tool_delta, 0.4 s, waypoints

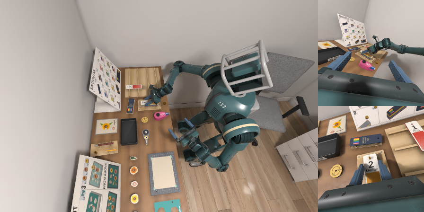R -27 959 674, -70 71 -9, -12 0 99, 41. L 176 818 412, -56 7 83, 82 -9 56, 110. Base. Camera 1004, 6 83 55, 100 -7 0

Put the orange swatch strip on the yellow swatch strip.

R500500500500500500515 L500500500 B500500500
